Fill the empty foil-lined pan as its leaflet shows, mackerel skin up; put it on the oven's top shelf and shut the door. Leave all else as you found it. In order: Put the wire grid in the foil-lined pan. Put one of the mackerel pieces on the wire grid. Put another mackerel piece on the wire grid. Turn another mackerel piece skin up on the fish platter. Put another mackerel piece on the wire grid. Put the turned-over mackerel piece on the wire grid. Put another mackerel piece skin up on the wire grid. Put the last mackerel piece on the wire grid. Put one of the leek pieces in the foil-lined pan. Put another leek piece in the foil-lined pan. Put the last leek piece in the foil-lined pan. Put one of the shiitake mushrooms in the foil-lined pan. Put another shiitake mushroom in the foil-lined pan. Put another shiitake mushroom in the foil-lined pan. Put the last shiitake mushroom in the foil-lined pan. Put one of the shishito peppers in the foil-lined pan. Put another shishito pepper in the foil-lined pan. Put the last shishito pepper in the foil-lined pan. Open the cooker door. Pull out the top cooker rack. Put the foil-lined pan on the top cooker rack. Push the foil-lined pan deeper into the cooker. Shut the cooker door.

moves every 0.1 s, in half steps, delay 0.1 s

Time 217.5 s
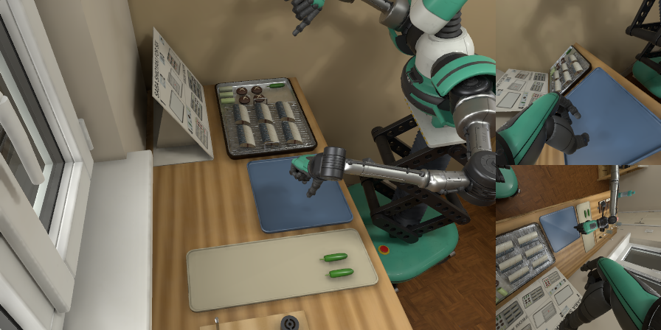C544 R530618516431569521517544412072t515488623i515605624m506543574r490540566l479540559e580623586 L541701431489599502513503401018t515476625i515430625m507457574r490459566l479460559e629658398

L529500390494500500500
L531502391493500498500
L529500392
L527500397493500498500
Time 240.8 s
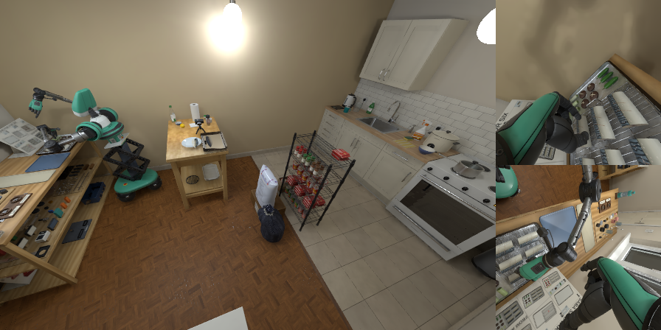C539 R000681645428569508532544416072t515488623i515605624m506543574r490540566l479540559e022686724 L000756654471596503543516411014t516474625i515433626m506457573r490460565l478461559e054732576

L509492454499474529500
L509492454499474529500
L510492451499474529500
L510492451501474528500
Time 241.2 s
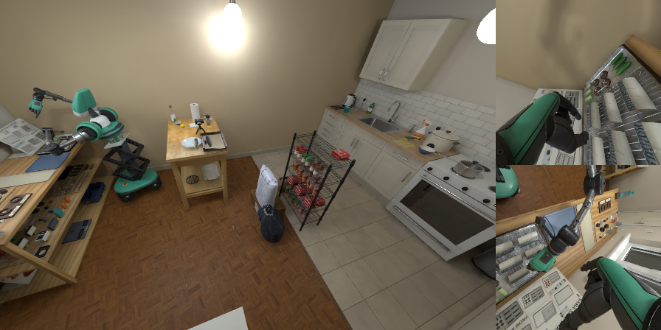C539 R000681645428569508532544416072t515488623i515605624m506543574r490540566l479540559e022686723 L000754644452587496554526420014t516474625i515433626m507456575r490460566l478461559e064734566

L511492460500478523500
L510494470499484517500
L504496483499492510500
hold
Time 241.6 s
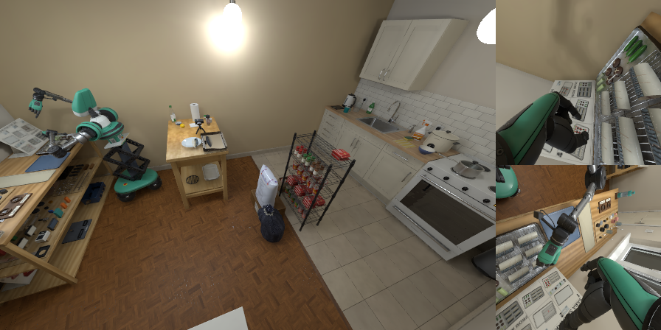C539 R000681645428569508532544416072t515488623i515605624m506543574r490540566l479540559e022686723 L000752636440579489560535428014t516474625i515433626m507456575r490460566l478461559e072737561

hold
hold
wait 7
B500500501
B499501506
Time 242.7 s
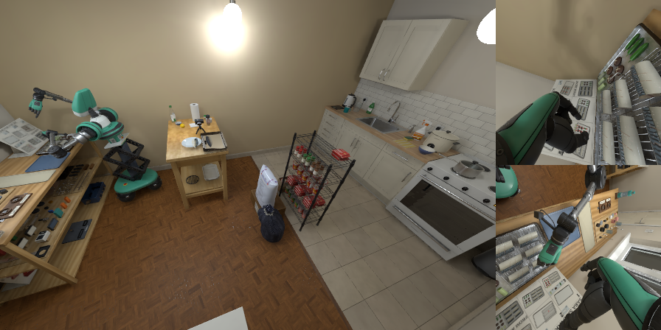C539 R000681645428569508532544416072t515488623i515605624m506543574r490540566l479540559e022686723 L000752636440579489560536428014t516474625i515433626m507456575r490460566l478461559e073737560

B497503513
B495505522
B494508531
L503498498 B492509541
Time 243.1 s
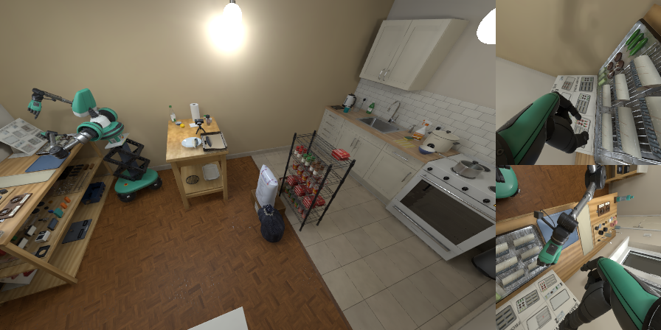C539 R000682640428569506535544417072t515488623i515605624m506543574r490540566l479540559e022686719 L000752630440579486562535430014t516474625i515433626m507456575r490460566l478461559e078737558

B490511549
B489512556
B488514562
B486515569
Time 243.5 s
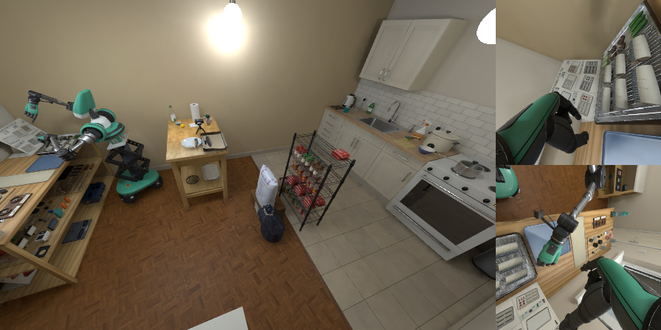C539 R000681617428569495548544424072t515488623i515605624m506543574r490540566l479540559e022686703 L000752606443579477572536441014t516474625i515433626m507456575r490460566l478461559e099737551

B485517575
B484518579
B483518582
B482519585
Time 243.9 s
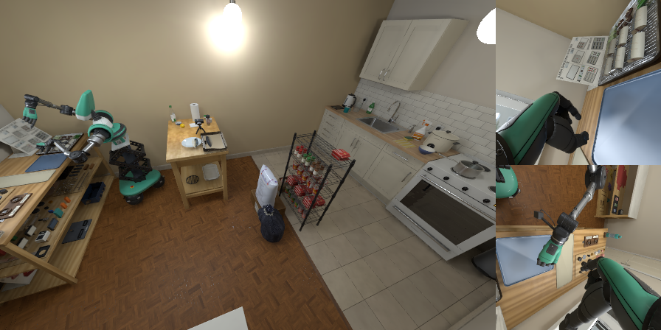C539 R024682588430569480563544436072t515488623i515605624m506543574r490540566l479540559e026686678 L018752576449579466583536458014t516474625i515433626m507456575r490460566l478461559e133737545

B482519588
B482519589
B481519588
B482519587
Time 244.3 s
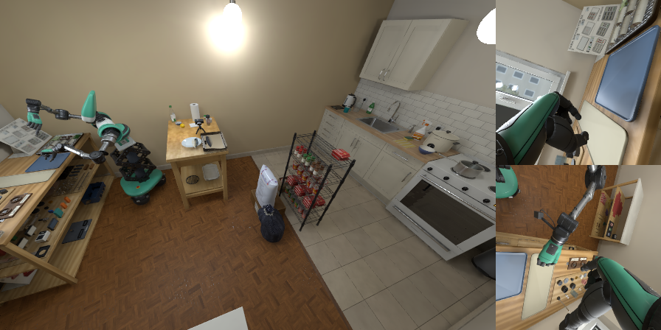C539 R058681563438569463576544453072t515488623i515605624m506543574r490540566l479540559e038686651 L055752549459579454591536479014t516474625i515433626m507456575r490460566l478461559e173737548

B482519585
B483518582
B484517578
B485516574
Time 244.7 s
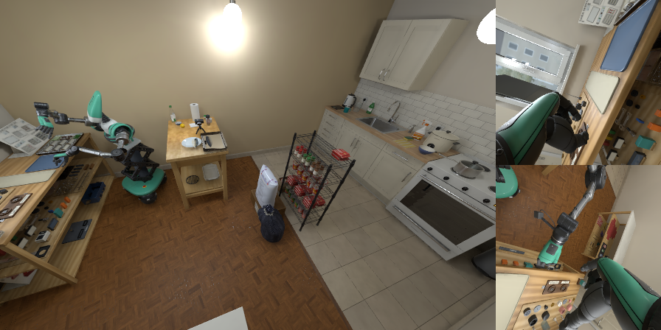C539 R091681548447569451585544470072t515488623i515605624m506543574r490540566l479540559e055686627 L091752534469579447593536499014t516474625i515433626m507456575r490460566l478461559e212737560

B486515568
B488514561
B490512555
B491511547
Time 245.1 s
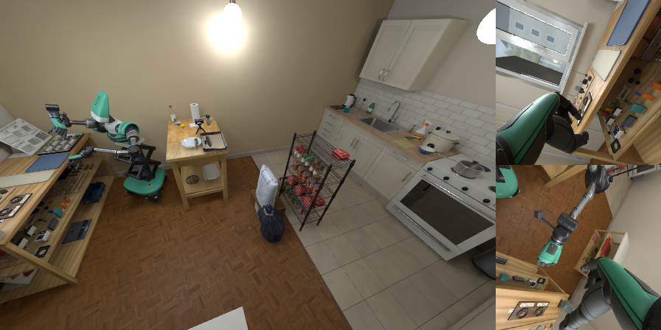C539 R127681541458569441589544489072t515488623i515605624m506543574r490540566l479540559e073686612 L130752527481579441591536519014t516474625i515433626m507456575r490460566l478461559e240737576

B492509539
B494507530
B496505521
B498503512
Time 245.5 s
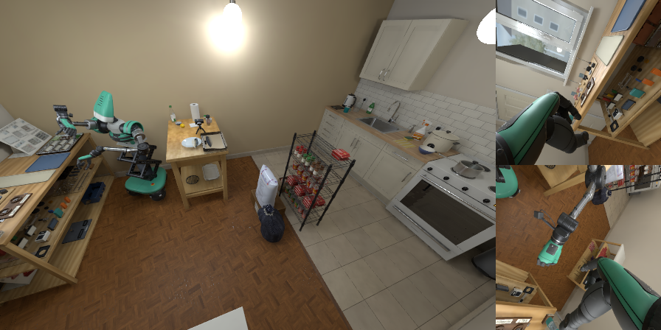C539 R145681540465569437590544498072t515488623i515605624m506543574r490540566l479540559e085686604 L150752527487579440589536528014t516474625i515433626m507456575r490460566l478461559e255737588

hold
hold
hold
hold
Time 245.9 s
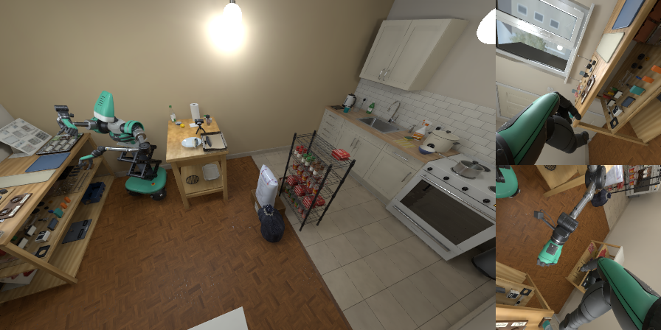C539 R147681540466569436590544500072t515488623i515605624m506543574r490540566l479540559e088686603 L152752527488579440589536530014t516474625i515433626m507456575r490460566l478461559e258737590

hold
hold
hold
hold
hold
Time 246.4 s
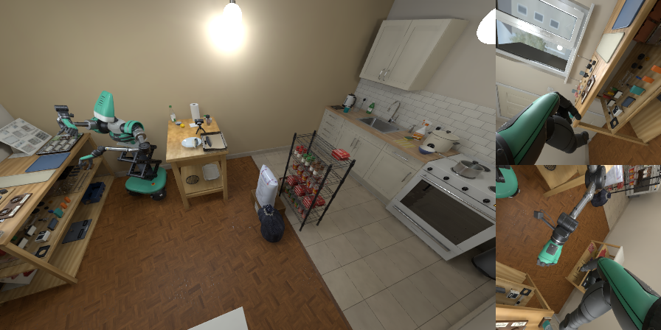C539 R147681540466569436590544499072t515488623i515605624m506543574r490540566l479540559e088686603 L152752527488579440589536530014t516474625i515433626m507456575r490460566l478461559e258737590

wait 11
B501500501
B502500502
B504501503
B505501504
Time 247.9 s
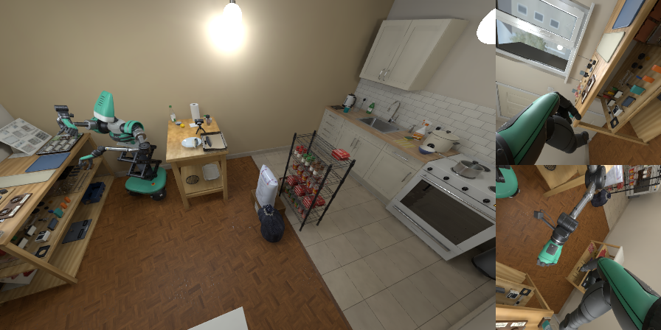C539 R147681540466569436590544500072t515488623i515605624m506543574r490540566l479540559e088686602 L152752526489579439589536530014t516474625i515433626m507456575r490460566l478461559e258737590

B506501505
B508500506
B509501506
B511501508
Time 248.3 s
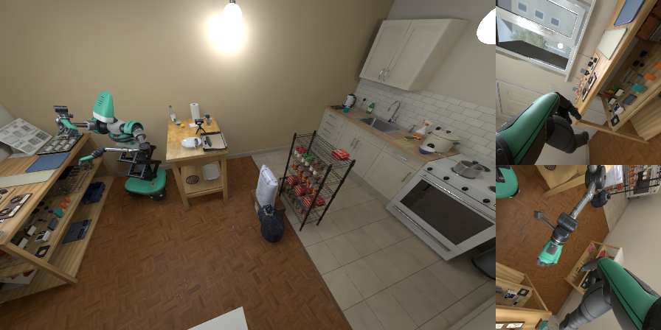C539 R149681537467569436590544501072t515488623i515605624m506543574r490540566l479540559e089686599 L154752524489579439588536531014t516474625i515433626m507456575r490460566l478461559e259737589

B512502509
B513501510
B514502511
B516502512
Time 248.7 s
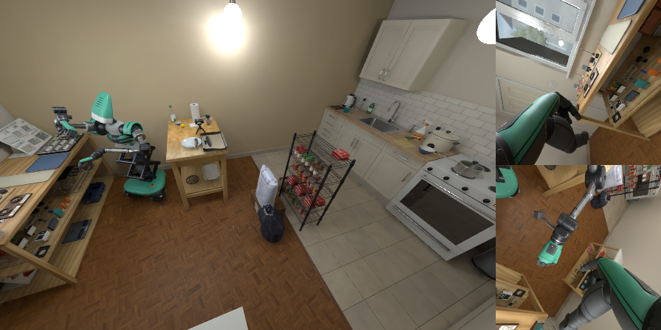C539 R152681532468569435590544503072t515488623i515605624m506543574r490540566l479540559e090686592 L157752519491579439587536533014t516474625i515433626m507456575r490460566l478461559e261737587

B518502513
B518502514
B520502515
B521503516
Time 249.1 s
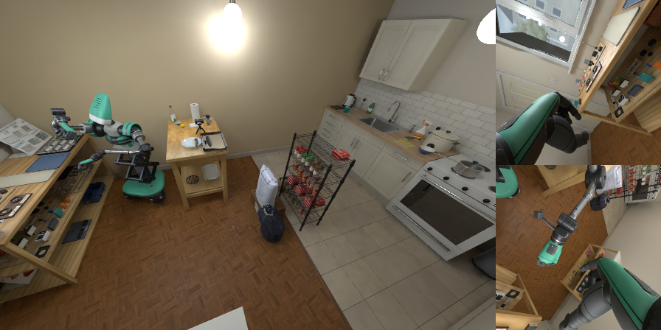C539 R157681524471569434589544507072t515488623i515605624m506543574r490540566l479540559e093686583 L163752511494579439586536537014t516474625i515433626m507456575r490460566l478461559e263737583

B522503517
B523503517
B525503518
B526503520
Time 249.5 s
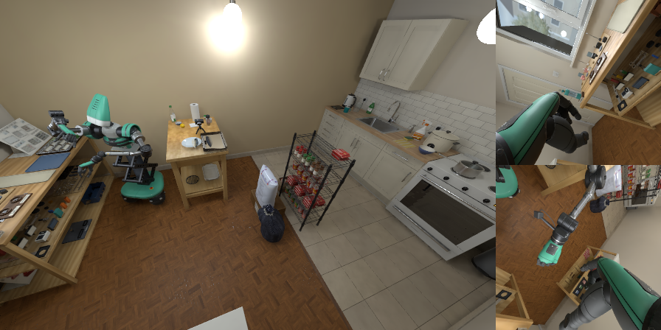C539 R164681514474569432589544511072t515488623i515605624m506543574r490540566l479540559e096686571 L171752502496579438584536541014t516474625i515433626m507456575r490460566l478461559e267737579

B527503521
B528503521
B529504521
B530504523
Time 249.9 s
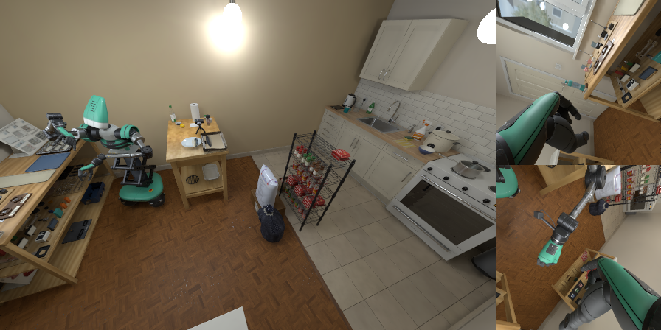C539 R173681503478569431588544516072t515488623i515605624m506543574r490540566l479540559e102686556 L180752491500579438582536546014t516474625i515433626m507456575r490460566l478461559e272737574

B531504524
B532504524
B533505525
B534505526
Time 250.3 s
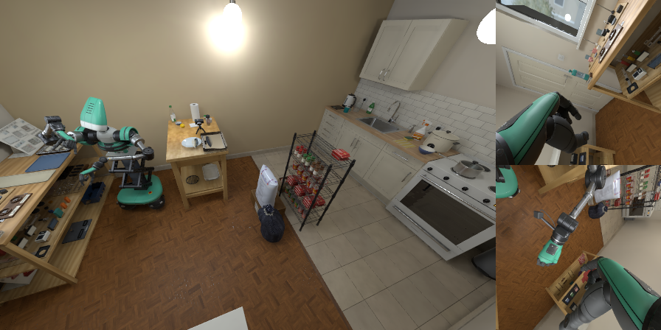C539 R184681492483569429587544522072t515488623i515605624m506543574r490540566l479540559e109686540 L192752480504579439578536551014t516474625i515433626m507456575r490460566l478461559e277737569

B535505527
B536504527
B537505527
B537505528
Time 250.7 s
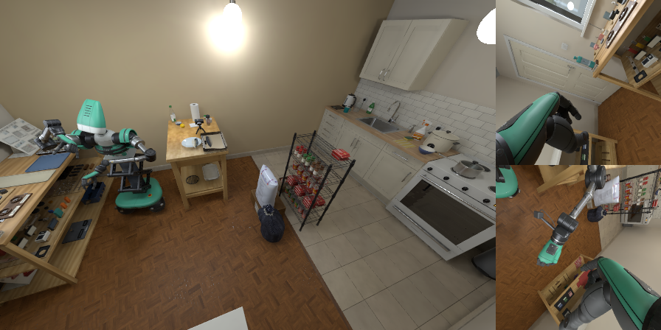C539 R195681481488569428585544528072t515488623i515605624m506543574r490540566l479540559e119686521 L204752469508579439575536556014t516474625i515433626m507456575r490460566l478461559e284737563

B538505529
B539505530
B540505530
B540506530
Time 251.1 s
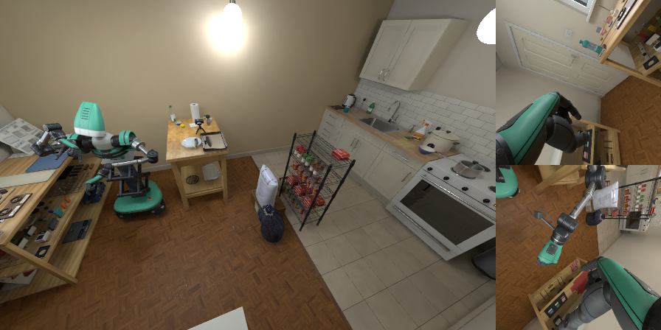C539 R212681467494569428582544536072t515488623i515605624m506543574r490540566l479540559e131686503 L222752456514579440569536563014t516474625i515433626m507456575r490460566l478461559e292737558

B541506531
B542506531
B542505532
B542506532
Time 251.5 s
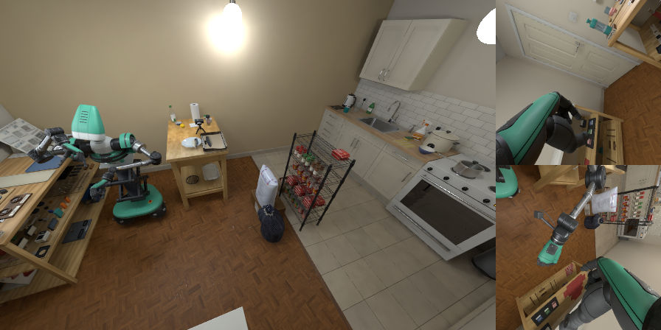C539 R230681455501569427579544543072t515488623i515605624m506543574r490540566l479540559e145686484 L240752445519579441563536569014t516474625i515433626m507456575r490460566l478461559e302737553

B543506533
B544506533
B544506533
B544506533
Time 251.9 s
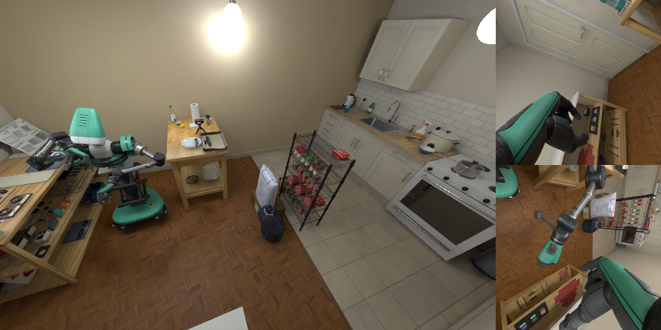C539 R249681444508569428575544550072t515488623i515605624m506543574r490540566l479540559e162686465 L261752436524579443557536574014t516474625i515433626m507456575r490460566l478461559e311737548

B544506534
B545506534
B545506534
B545506534
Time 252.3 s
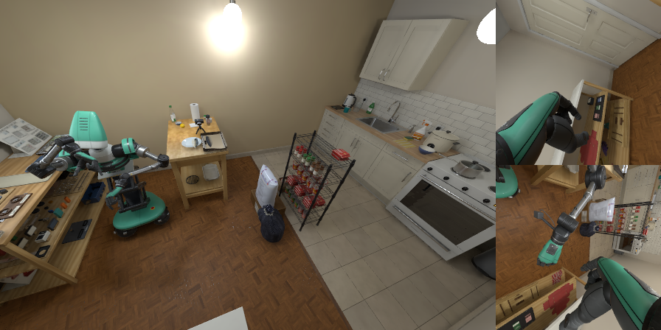C539 R270681435514569429569544557072t515488623i515605624m506543574r490540566l479540559e182686448 L282752428530579446549536579014t516474625i515433626m507456575r490460566l478461559e322737545

B545507534
B545507534
B545506535
B545506535
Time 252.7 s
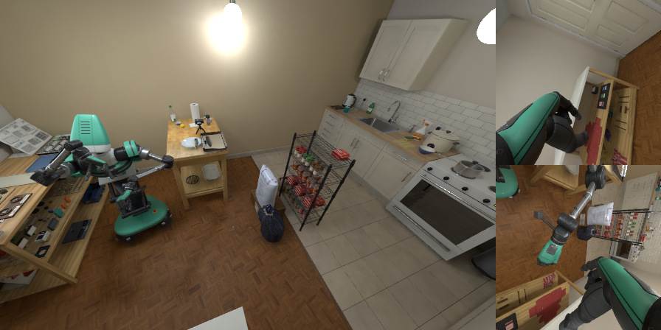C539 R292681428521569431564544563072t515488623i515605624m506543574r490540566l479540559e203686432 L305752422535579449541536584014t516474625i515433626m507456575r490460566l478461559e333737542

B546506534
B546506534
B545506534
B545507534
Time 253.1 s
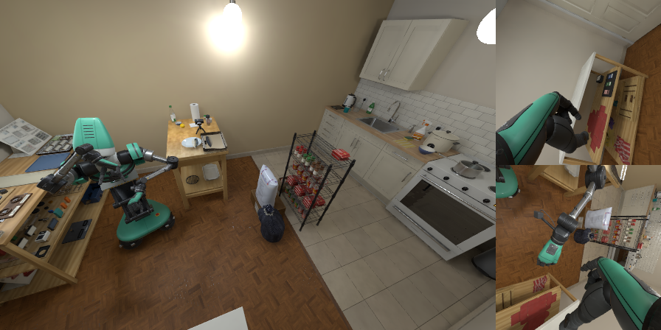C539 R315681423528569433557544569072t515488623i515605624m506543574r490540566l479540559e226686418 L329752418540579453533536587014t516474625i515433626m507456575r490460566l478461559e345737541

B545507534
B545506534
B544506533
B544506533
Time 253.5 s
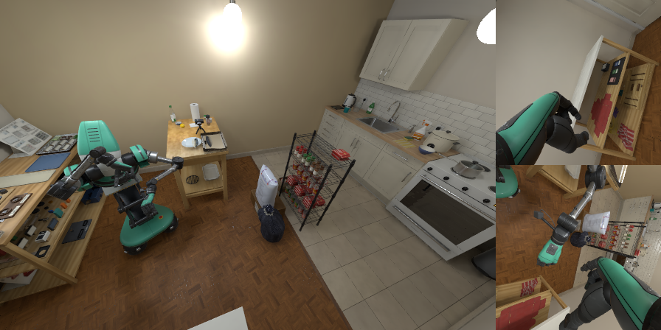C539 R338681420534569436550544574072t515488623i515605624m506543574r490540566l479540559e250686407 L352752417544579457524536590014t516474625i515433626m507456575r490460566l478461559e356737540

B543506533
B543506533
B542506532
B542506532
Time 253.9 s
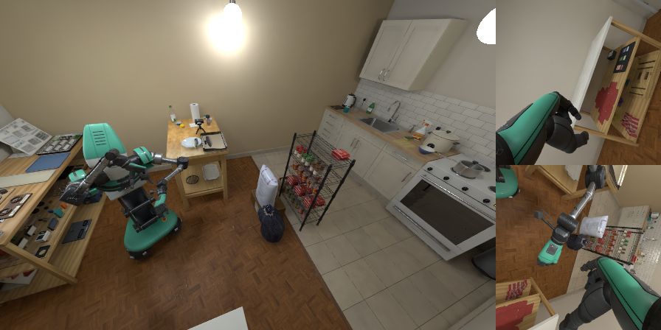C539 R360681420540569440543544579072t515488623i515605624m506543574r490540566l479540559e274686398 L374752418548579461516536592014t516474625i515433626m507456575r490460566l478461559e367737541

B542505532
B541505531
B540505530
B540506530
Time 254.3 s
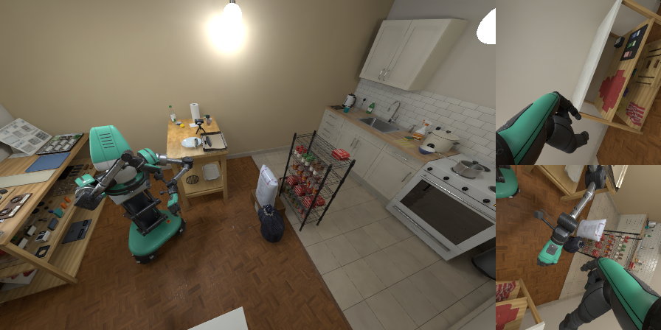C539 R382682421545569443536544582072t515488623i515605624m506543574r490540566l479540559e297686392 L396752420551579466508536593014t516474625i515433626m507456575r490460566l478461559e378737543

B540506530
B538505529
B537505528
B537505528
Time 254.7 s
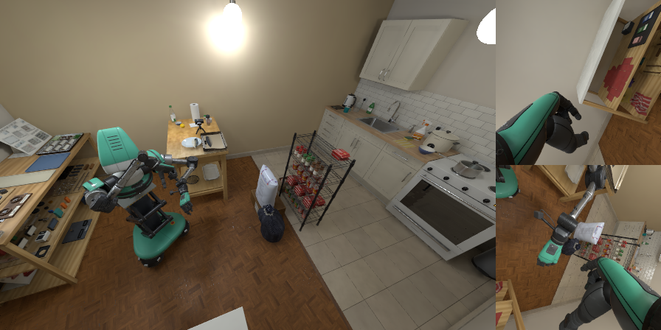C539 R402682424550569447529544585072t515488623i515605624m506543574r490540566l479540559e320686388 L416753425554579470500536593014t516474625i515433626m507456575r490460566l478461559e387737545

B536505527
B535504527
B534505526
B534505525
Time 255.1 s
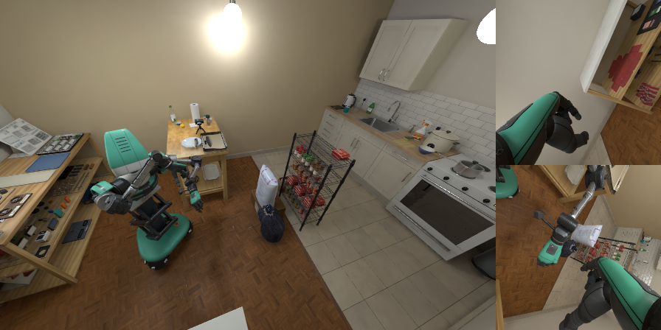C539 R417681428553569451523544587072t515488623i515605624m506543574r490540566l479540559e341686386 L431752429556579474494536593014t516474625i515433626m507456575r490460566l478461559e396737548

B532504524
B531503524
B530504523
B530504522
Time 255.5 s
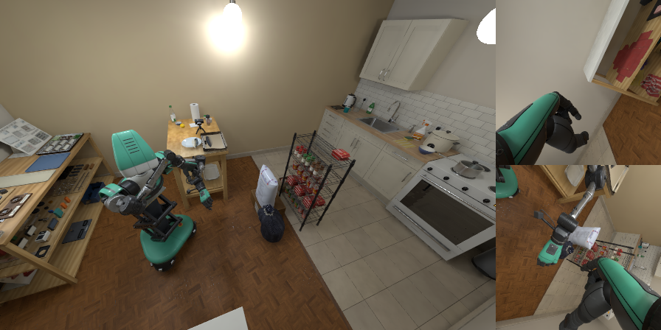C539 R433682433557569455517544588072t515488623i515605624m506543574r490540566l479540559e360686386 L447752435557579478487536593014t516474625i515433626m507456575r490460566l478461559e404737551

B528504521
B527503521
B526503520
B525503519
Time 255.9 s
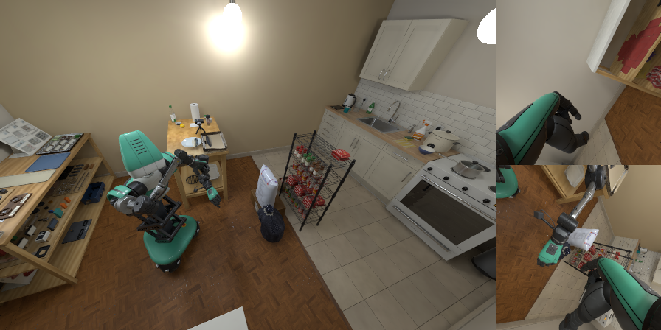C539 R449681439560569459511544589072t515488623i515605624m506543574r490540566l479540559e377686387 L462752442559579482481536591014t516474625i515433626m507456575r490460566l478461559e410737555

B523503517
B522503517
B521503516
B520503515
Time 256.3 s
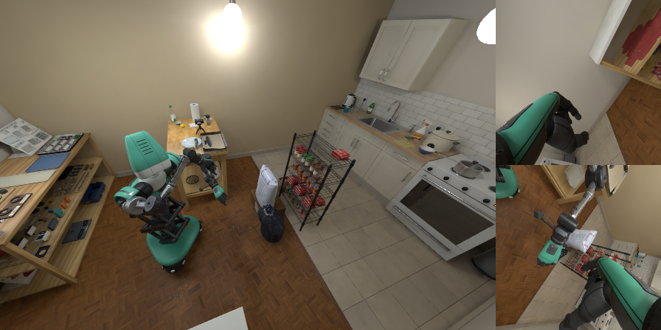C539 R459681444562569462506544590072t515488623i515605624m506543574r490540566l479540559e391686389 L473752448560579485476536590014t516474625i515433626m507456575r490460566l478461559e415737558

B519502514
B518502513
B516502512
B515502511
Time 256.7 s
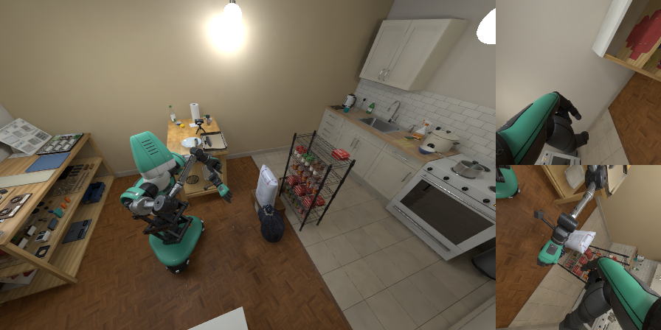C539 R467681448563569464503544590072t515488623i515605624m506543574r490540566l479540559e402686390 L480752452560579487473536589014t516474625i515433626m507456575r490460566l478461559e420737560

B513501510
B512501509
B511501508
B510501507
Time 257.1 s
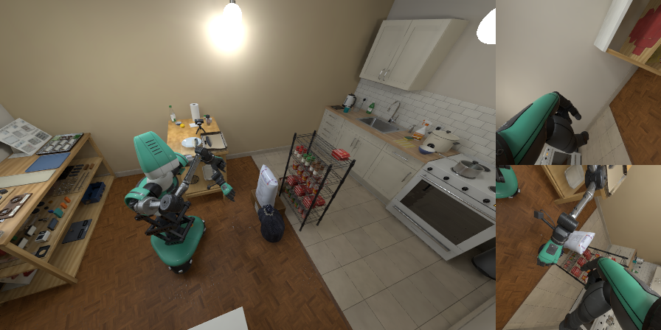C539 R473681452564569466500544590072t515488623i515605624m506543574r490540566l479540559e410686392 L487752456560579489470536589014t516474625i515433626m507456575r490460566l478461559e422737562

B508501506
B506501506
B505501504
B504500503
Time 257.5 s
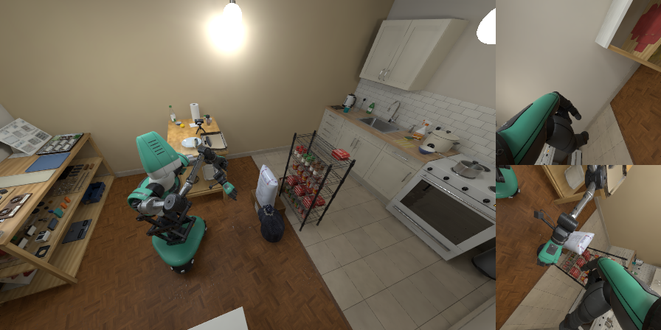C539 R477682453565569467499544590072t515488623i515605624m506543574r490540566l479540559e415686393 L490752459561579490469536588014t516474625i515433626m507456575r490460566l478461559e424737563

B503500502
hold
hold
hold
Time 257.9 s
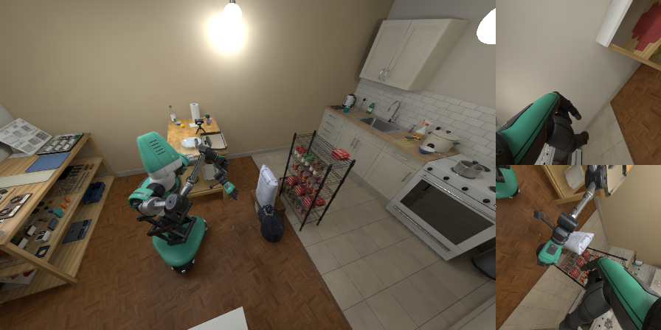C539 R478682454565569467498544590072t515488623i515605624m506543574r490540566l479540559e417686393 L491752459561579490468536588014t516474625i515433626m507456575r490460566l478461559e425737564

hold
hold
hold
hold
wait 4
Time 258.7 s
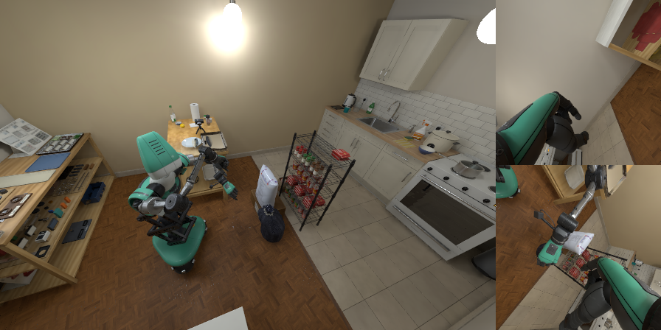C539 R478681454565569467498544590072t515488623i515605624m506543574r490540566l479540559e416686393 L491752459561579490468536588014t516474625i515433626m507456575r490460566l478461559e425737564

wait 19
B501500500
B503499500
B504499500
B506498501
B507498501
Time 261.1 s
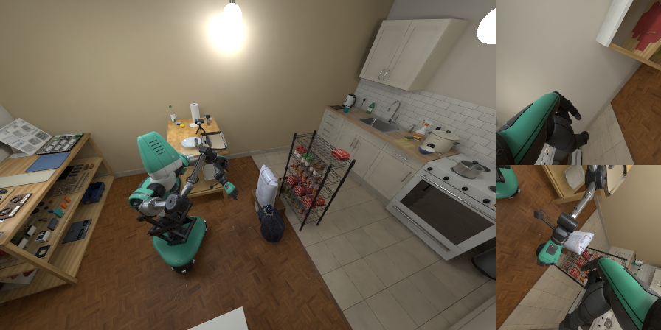C539 R479681454565569467498544590072t515488623i515605624m506543574r490540566l479540559e417686393 L492752459561579490468536588014t516474625i515433626m507456575r490460566l478461559e426737563

B509497501
B510497500
B512496501
B513496501
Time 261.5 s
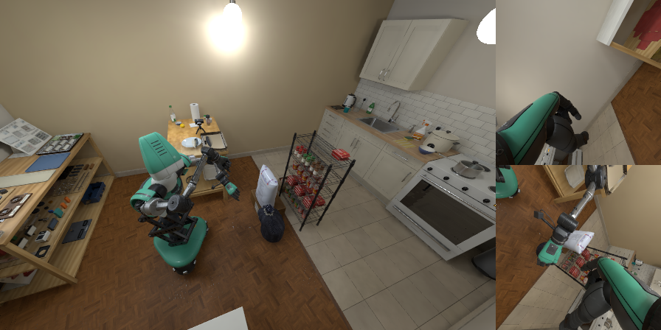C539 R482681452565569467498544590072t515488623i515605624m506543574r490540566l479540559e421686391 L496752457561579490468536588014t516474625i515433626m507456575r490460566l478461559e429737562

B515495501
B516495501
B518495502
B519495502
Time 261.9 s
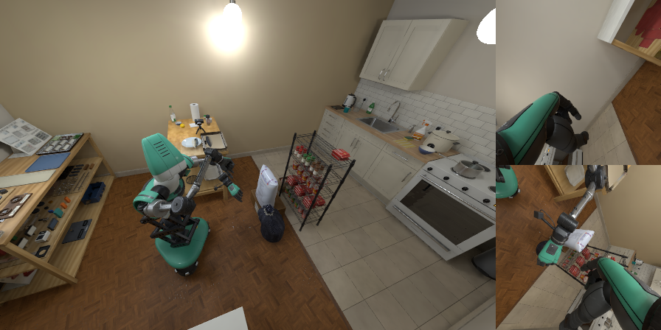C539 R487681450565569468498544590072t515488623i515605624m506543574r490540566l479540559e426686389 L501752455561579490468536588014t516474625i515433626m507456575r490460566l478461559e434737559

B520494502
B521493502
B523492502
B525492502
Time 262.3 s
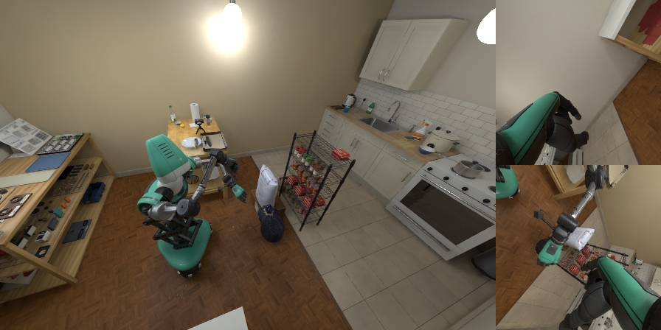C539 R496681447565569468497544590072t515488623i515605624m506543574r490540566l479540559e434686386 L509752452561579491467536587014t516474625i515433626m507456575r490460566l478461559e441737556

B526492502
B527492502
B529491502
B530491502
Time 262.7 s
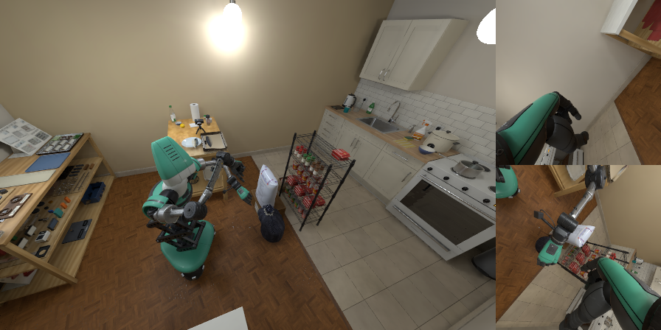C539 R507681443565569468497544590072t515488623i515605624m506543574r490540566l479540559e445686381 L520752448561579491467536587014t516474625i515433626m507456575r490460566l478461559e450737552

B531491502
B532490503
B533490503
B534489503
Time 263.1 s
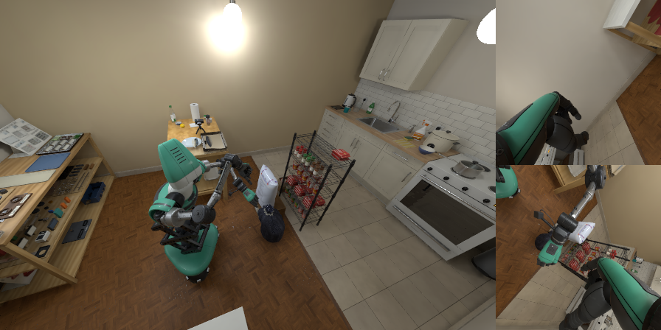C539 R519681438566569469496544590072t515488623i515605624m506543574r490540566l479540559e457686376 L532752444561579492466536587014t516474625i515433626m507456575r490460566l478461559e462737547

B535489502
B536489503
B537489503
B538488503
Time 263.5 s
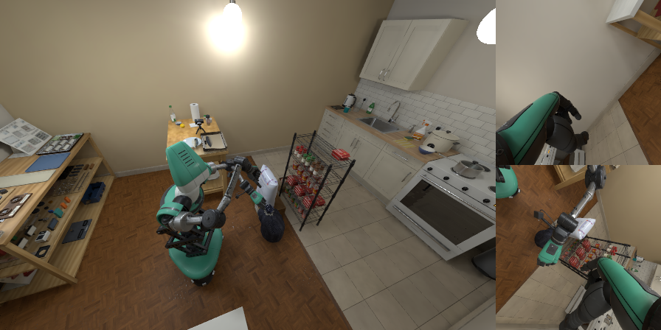C539 R532681433566569470495544590072t515488623i515605624m506543574r490540566l479540559e471686371 L545752438561579492465536587014t516474625i515433626m507456575r490460566l478461559e474737541

B539488503
B539488503
B540488503
B541488503
